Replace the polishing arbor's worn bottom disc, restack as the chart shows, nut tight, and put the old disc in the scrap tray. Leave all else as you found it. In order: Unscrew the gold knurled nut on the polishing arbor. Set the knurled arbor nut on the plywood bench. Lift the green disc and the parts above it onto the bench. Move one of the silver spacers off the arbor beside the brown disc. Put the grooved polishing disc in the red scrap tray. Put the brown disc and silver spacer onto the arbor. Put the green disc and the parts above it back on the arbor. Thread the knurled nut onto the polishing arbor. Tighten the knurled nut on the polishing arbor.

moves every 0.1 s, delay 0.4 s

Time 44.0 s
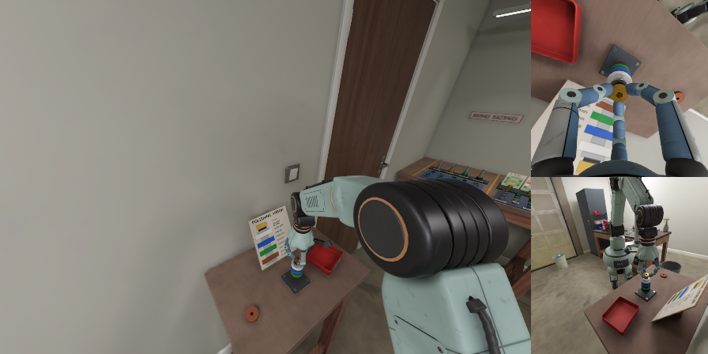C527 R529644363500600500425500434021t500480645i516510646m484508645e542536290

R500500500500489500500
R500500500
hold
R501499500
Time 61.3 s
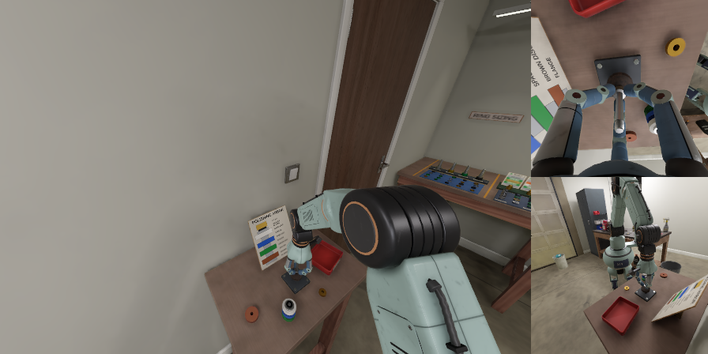C527 R529658363500600500496500400015t500484646i513508646m487508646e541541295

R496476497
R488485491
R479497485
R470508478
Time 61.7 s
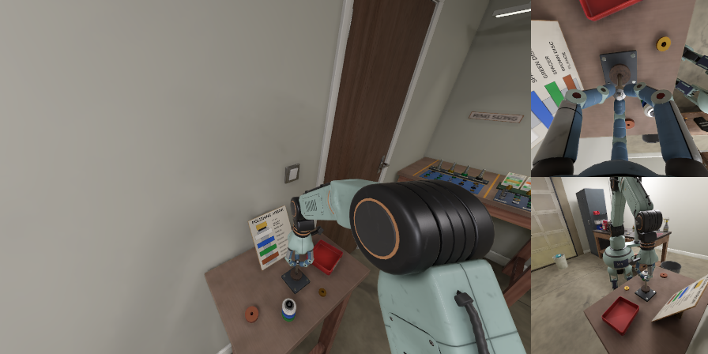C527 R529646363500600500496500400015t500484646i513508646m487508646e542537290

R463516473
R460520471
R461520471
R460521470
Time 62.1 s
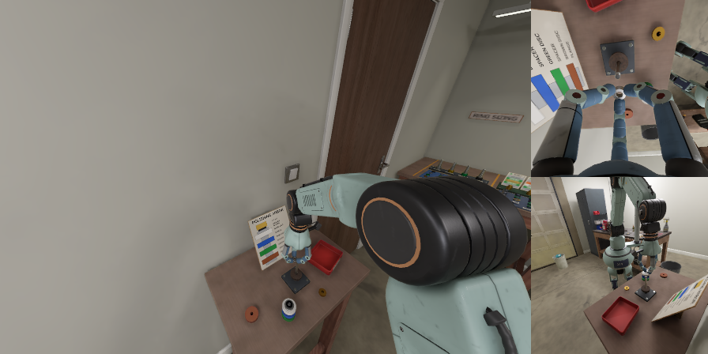C527 R522641358500600500496500400015t500484646i513508646m487508646e540533285

R460521471
R462521472
R466520475
R474518481
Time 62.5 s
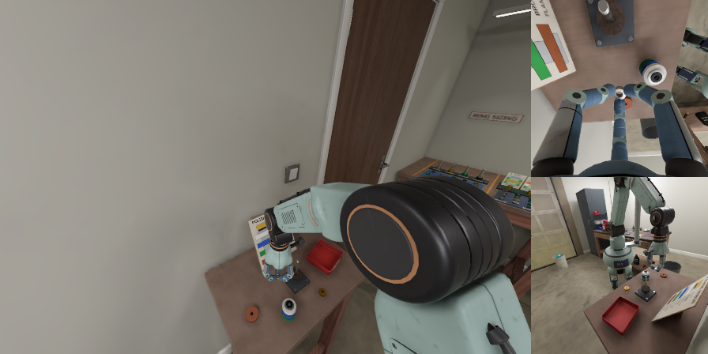C527 R507649347500600500496500400015t500484646i513508646m487508646e534533283

R484516488
R493510495
hold
hold
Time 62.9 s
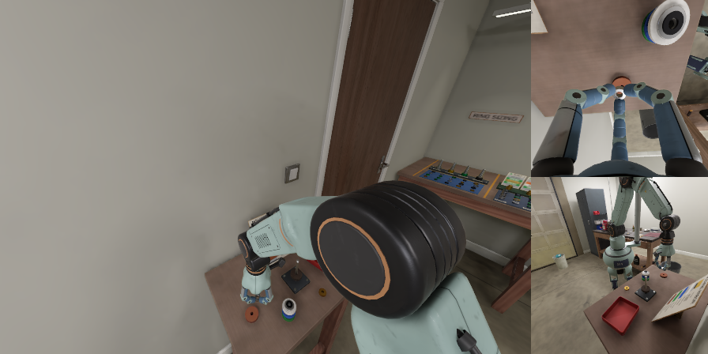C527 R490658334500600500496500400015t500484646i513508646m487508646e526535283

hold
R500500500
hold
R501503500
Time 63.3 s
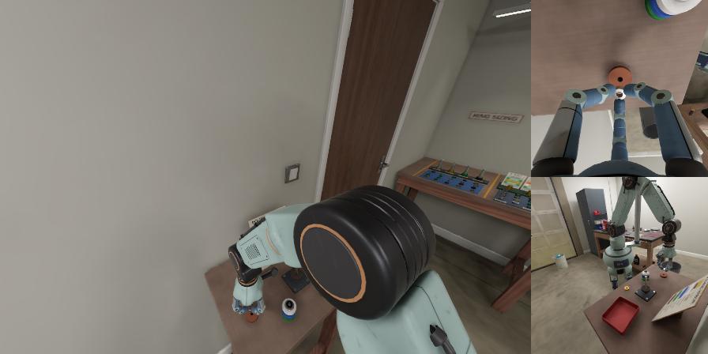C527 R486662331500600500496500400015t500484646i513508646m487508646e523537284

R502509500
R502513501
R501513501
R501512500
R500511500
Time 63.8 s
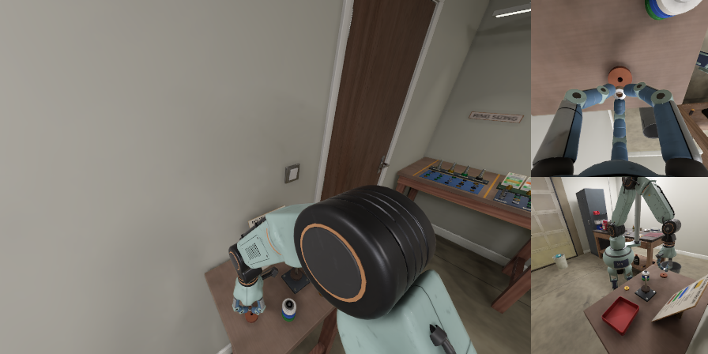C527 R486664331500600500496500400015t500484646i513508646m487508646e522538285

R500508500
hold
hold
R500500500
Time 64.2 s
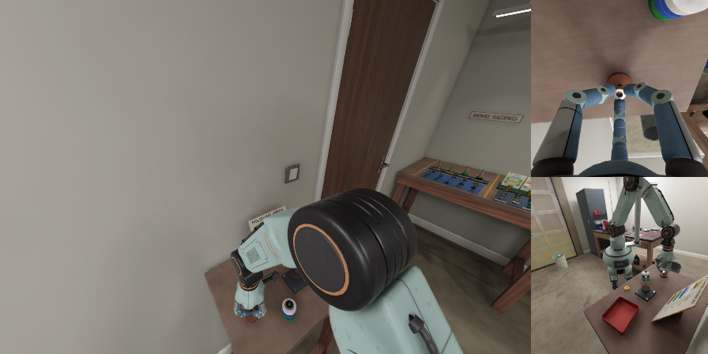C527 R487669331500600500496500400015t500484646i513508646m487508646e521540287

hold
Rt500504498i495497498m505497498
Rt500501500i499500500m501500500
Rt500498500i502501500m498501500
Rt500496500i504502500m497502500
hold
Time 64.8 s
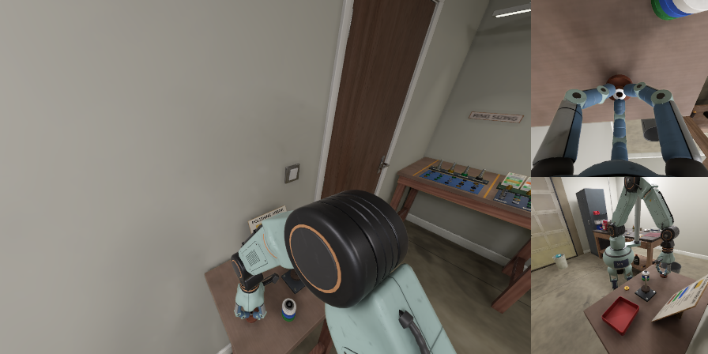C527 R487671331500600500496500400015t500484646i513508646m487508646e521541288

Rt500497500i502501500m498501500
Rm498501500
Ri501500500
hold
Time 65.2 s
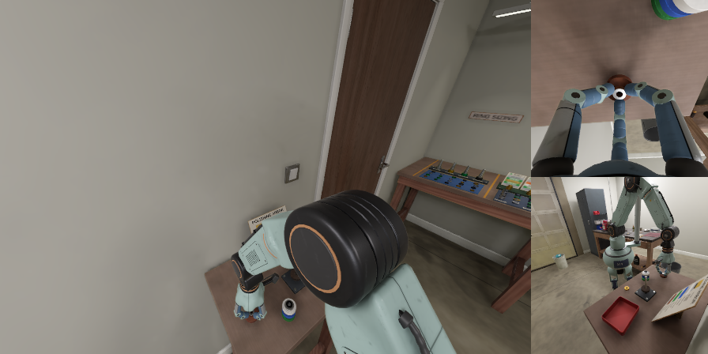C527 R487671331500600500496500400021t500481647i516509646m484509647e521541288

hold
R500493500t500488500i511506500m489506500
R501485501t500485500i514508500m486508500
R508481505t500487500
R516480511
R525479518
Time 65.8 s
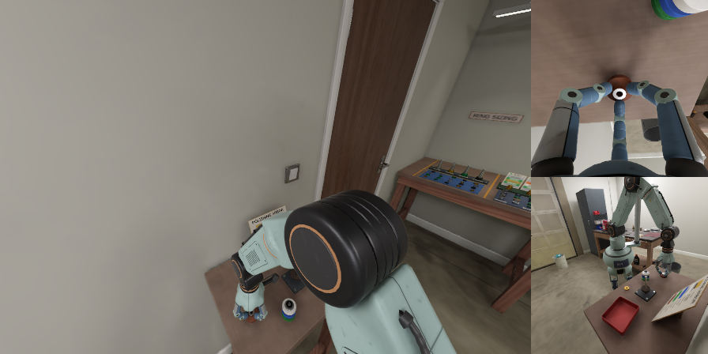C527 R487670331500600500496500400026t500479647i518510646m482511647e521540287

R532478525
R535478527
R537478527
R537479527
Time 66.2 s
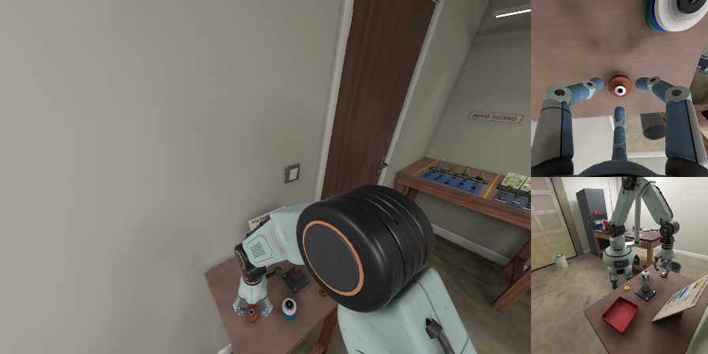C527 R492662335500600500497500400056t500464647i531518646m469518647e527536285

R536479528
R536479528
R535480526
R531485523
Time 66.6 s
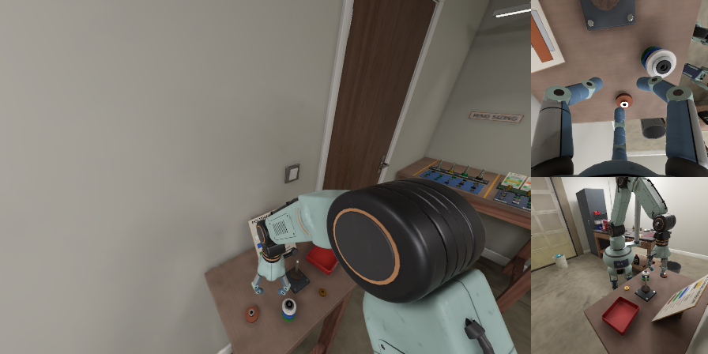C527 R507652347499600500496500400057t500464647i532518646m468518647e535534285

R525491519
R516501512
R507511506
R502523502
